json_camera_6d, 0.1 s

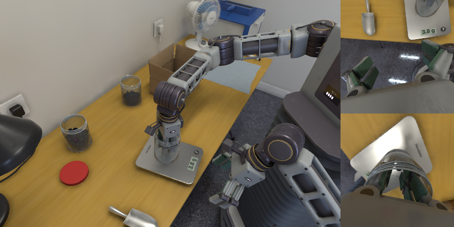R -13 116 846, -5 73 69, -36 -65 67, 24. L 135 197 668, -50 57 65, 20 -66 73, 112. Camera 731, 5 -73 -68
{"right": {"position": [-0.013, 0.116, 0.846], "rotation": [-0.931, 0.216, -0.294, -0.362, -0.653, 0.666], "gripper": 0.024}, "left": {"position": [0.135, 0.197, 0.668], "rotation": [-0.842, -0.493, -0.219, 0.195, -0.657, 0.728], "gripper": 0.112}}

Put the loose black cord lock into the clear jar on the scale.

{"right": {"position": [-0.012, 0.105, 0.837], "rotation": [-0.931, 0.216, -0.294, -0.362, -0.652, 0.666], "gripper": 0.024}, "left": {"position": [0.135, 0.197, 0.668], "rotation": [-0.842, -0.493, -0.218, 0.195, -0.657, 0.728], "gripper": 0.112}}
